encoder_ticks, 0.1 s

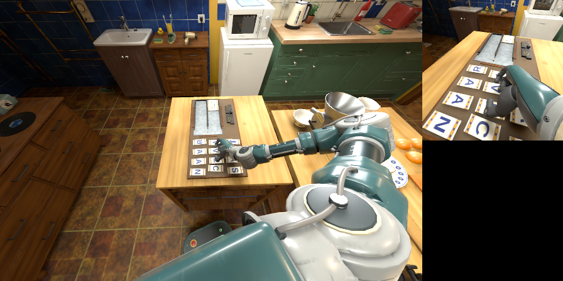R joints 55 69 -107 118 -16 -40 145, 443 -183 45, 22 52 -83, 92 -38 1, 27, tips 16 18 107, 16 76 108, 7 44 74, -10 40 66, -21 39 60. Torso joints 834. Base. Head -22 56. Camera 119 -32 683, 52 -21 -83, -38 -93 0
2673,2835,834,3393,1869,1597,3700,27,16,18,107,16,76,108,7,44,74,-10,40,66,-21,39,60,834,0,0,2048,1797,2682

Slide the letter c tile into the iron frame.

2662,2828,796,3465,1861,1487,3678,27,16,18,108,16,76,108,7,44,74,-10,40,66,-21,39,60,833,0,0,2048,1797,2682
